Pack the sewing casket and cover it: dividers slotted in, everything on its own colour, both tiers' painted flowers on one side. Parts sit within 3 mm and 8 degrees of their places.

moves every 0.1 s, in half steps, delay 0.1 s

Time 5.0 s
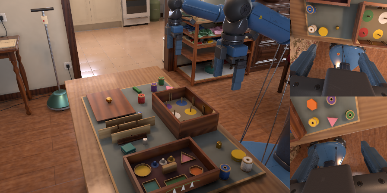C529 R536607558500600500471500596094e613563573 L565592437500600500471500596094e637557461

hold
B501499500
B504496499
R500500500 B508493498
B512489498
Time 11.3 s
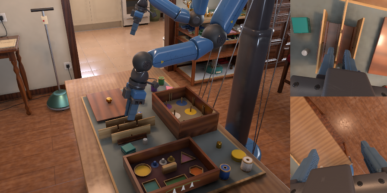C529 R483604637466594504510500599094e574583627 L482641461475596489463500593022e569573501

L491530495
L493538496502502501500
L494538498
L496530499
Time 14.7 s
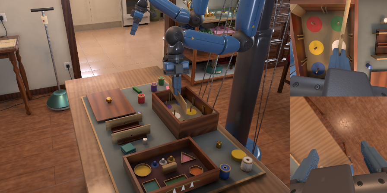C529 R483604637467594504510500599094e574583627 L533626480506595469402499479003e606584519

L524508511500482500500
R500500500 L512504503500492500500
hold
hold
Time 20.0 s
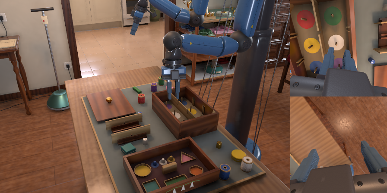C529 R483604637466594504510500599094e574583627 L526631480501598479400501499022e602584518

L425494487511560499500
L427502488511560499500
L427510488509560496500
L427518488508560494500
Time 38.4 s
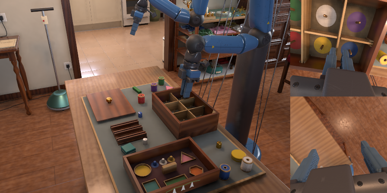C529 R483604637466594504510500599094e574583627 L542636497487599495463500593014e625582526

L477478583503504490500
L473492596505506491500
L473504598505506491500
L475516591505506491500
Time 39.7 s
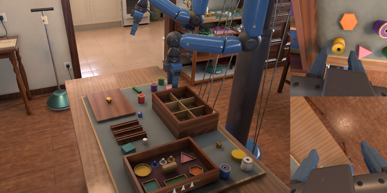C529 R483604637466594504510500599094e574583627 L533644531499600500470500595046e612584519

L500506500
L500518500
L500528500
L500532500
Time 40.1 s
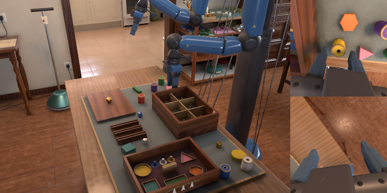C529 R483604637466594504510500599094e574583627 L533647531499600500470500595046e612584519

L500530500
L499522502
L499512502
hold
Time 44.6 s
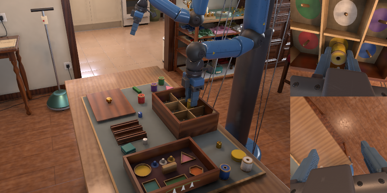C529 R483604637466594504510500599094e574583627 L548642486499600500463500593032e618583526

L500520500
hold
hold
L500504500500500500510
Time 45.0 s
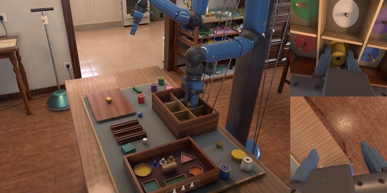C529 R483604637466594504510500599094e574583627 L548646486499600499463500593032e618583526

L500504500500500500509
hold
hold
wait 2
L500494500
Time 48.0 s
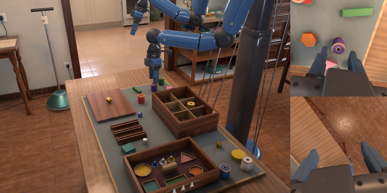C529 R483604637466594504510500599094e574583627 L510644549500600500470500595046e587581526

L500526500
L500534500
L500534500
L500526500
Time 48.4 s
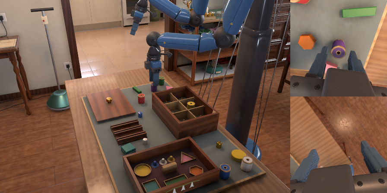C529 R483604637466594504510500599094e574583627 L510649549500600500471500596046e587581526

L500516500
hold
hold
L502500501500500500483
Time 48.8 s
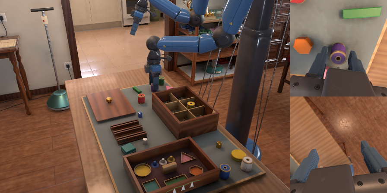C529 R483604637466594504510500599094e574583627 L510653549500600500471500596046e586581526

hold
L500500500
hold
hold
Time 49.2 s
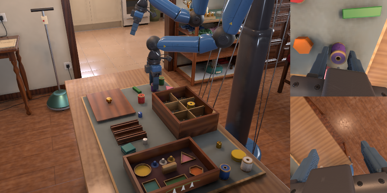C529 R483604637466594504510500599094e574583627 L510653549500600500471500596036e586581526

hold
hold
L500498500500500500495
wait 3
L501484498
L502466494
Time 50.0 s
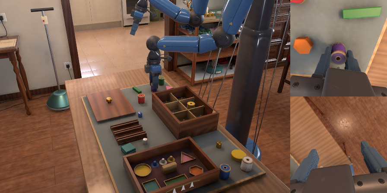C529 R483604637467594504510500599094e574583627 L510652549500600500471500596033e586581526

L506450477500498500500
L510440457
L515440440500498500500
L519442426501496498500
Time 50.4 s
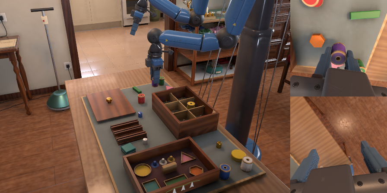C529 R483604637467594504510500599094e574583627 L512640542499600500470499595033e590582524

L520446420
L518448420498496499500
L519456418498496499500
L518464414498496499500
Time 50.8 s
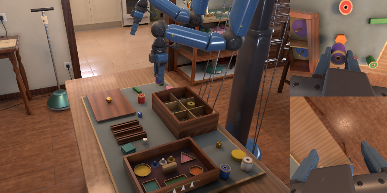C529 R483604636466594504510500599094e574583627 L516628524499600501467499594033e595583521

L520486412
L520506414500496500500
L517516426
L512518441498498499500
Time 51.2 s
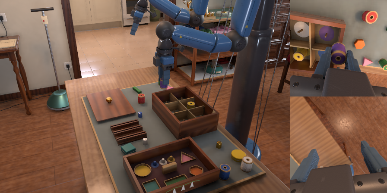C529 R483604637466594504510500599094e574583627 L520626506500600501465499594033e598583518

L509514461498498499500
L506510477
L503504488
hold
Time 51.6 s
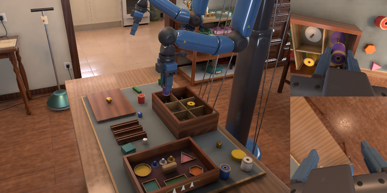C529 R483604636467594504510500599094e574583627 L522629498500600501464499593033e599583517

L500500500
hold
L500502500
L500514500
L502530501
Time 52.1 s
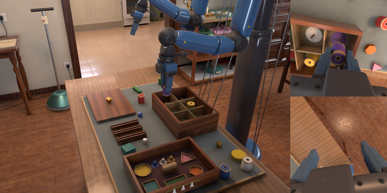C529 R483604637466594504510500599094e574583627 L522630498500600500464500593033e599583517

L501536502
L501534502
L500526500
L500522500
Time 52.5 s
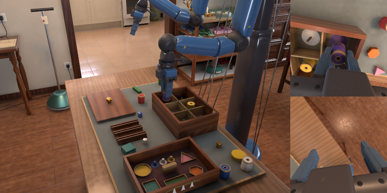C529 R483604637466594504510500599094e574583627 L522637498500600500464500593033e599583518

L500526500
L500532500
L500528500
L500518500
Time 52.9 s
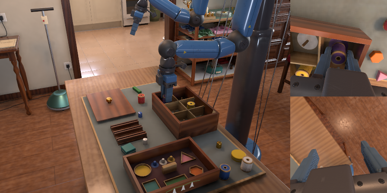C529 R483604637466594504510500599094e574583627 L522643498500600500464500593033e600584518

L500508500
hold
hold
L500500500500500500510
L500500500500500500508
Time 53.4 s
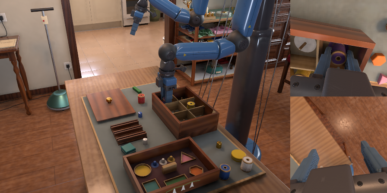C529 R483604637466594504510500599094e574583627 L522646498500600500464500593033e600583518

hold
hold
L500490500
L500472500
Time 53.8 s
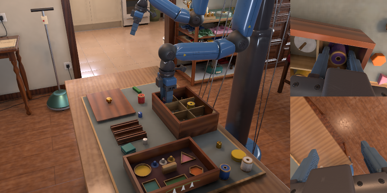C529 R483604637467594504510500599094e574583627 L522646498500600500464500593041e600584518

L500452500
L498440501
L487444511500500500505
L468460526500502500500
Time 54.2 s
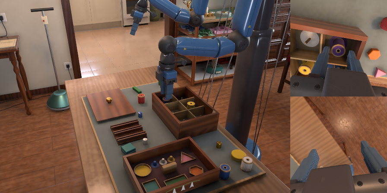C529 R483604637466594504510500599094e574583627 L522636498499600500464500593041e599583518

L447480541498504499500
L427496554501506498500
L421510561501506498500
L423526560500506500500
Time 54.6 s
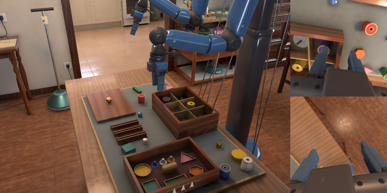C529 R483604636466594504510500599094e574583627 L511631506500600500466500594046e589582517

L437540549
L455546535501504502500
L471542523
L481530515
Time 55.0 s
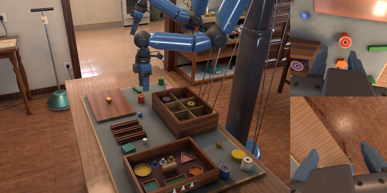C529 R482604637467594504510500599094e574583627 L497639517500600500470500595046e576578519

L490516507500500500500
hold
L500502500
hold
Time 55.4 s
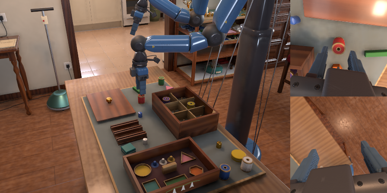C529 R483604637466594504510500599094e574583627 L494643520501600500470500595046e573577520

hold
L502512501
L502526501
L500532500
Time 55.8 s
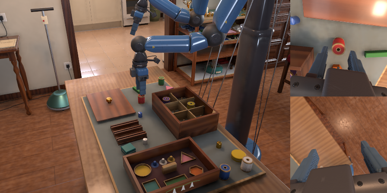C529 R483604637466594504510500599094e574583627 L494645520500600500470500595046e573577520

L500532500499502502500
L500526500
L500516500500500500500
L500506500
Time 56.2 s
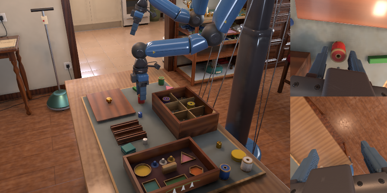C529 R482604637467594504510500599094e574583627 L494652520500600500471500596046e572577520

hold
hold
L500500500500500500483
hold
L500498500
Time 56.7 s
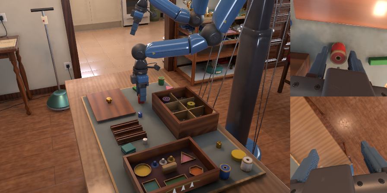C529 R483604637466594504510500599094e574583627 L494653520500600500471500596046e572576520

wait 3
L500500500500500500495
hold
hold
L502478499
L505456495
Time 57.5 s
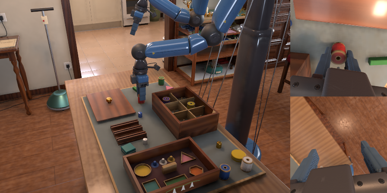C529 R483604637467594504510500599094e574583627 L494653520500600500471500596032e572576520

L518434486
L532418476500498500500
L541412466
L546416461
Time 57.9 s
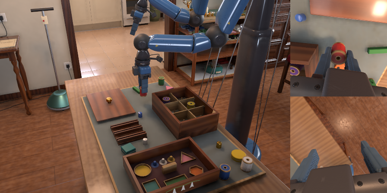C529 R482604637467594504510500599094e574583627 L497639517499600500470500595032e578579519

L555436453501498498500
L565458446
L574478437499496498500
L581490433
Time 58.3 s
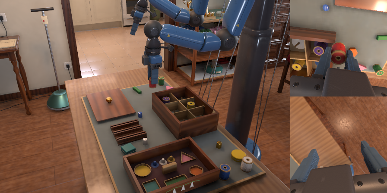C529 R483604637467594504510500599094e574583627 L510624506499600500469499595032e588582517

L586496431500498500500
L584502430500496500500
L584508430
L584512430498498499500
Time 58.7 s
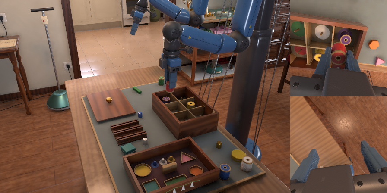C529 R483604636466594504510500599094e574583627 L528623491499600500467499594032e601584517

L582518429498496499500
L577520432
L568520442
L557518454499498498500
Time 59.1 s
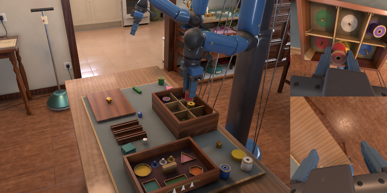C529 R483604637466594504510500599094e574583627 L546626476499600500465499594032e610584521

L541514466
L525510478
L511504491
hold
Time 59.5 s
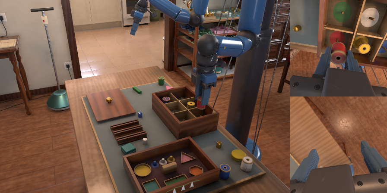C529 R483604637466594504510500599094e574583627 L555629468500600500464500593032e612584523

L500500500
hold
L500502500
L500516500
L500530500
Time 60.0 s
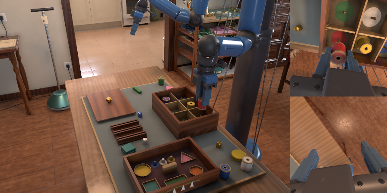C529 R483604637466594504510500599094e574583627 L555630468500600500464500593032e612584523

L501536498499500502500
L501536498
L500528500
L500522500
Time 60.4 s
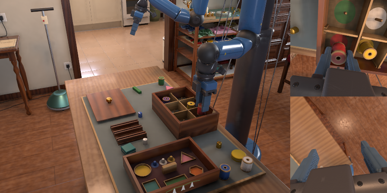C529 R483604637467594504510500599094e574583627 L556637468500600500464500593032e612584524

L500526500
L500532500
L498528499
L498518499
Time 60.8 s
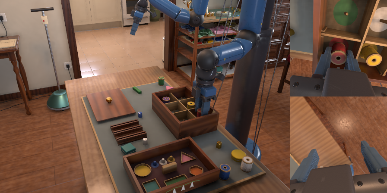C529 R483604637466594504510500599094e574583627 L556644468499600500464500593032e612584524

L500508500
hold
hold
L500500500
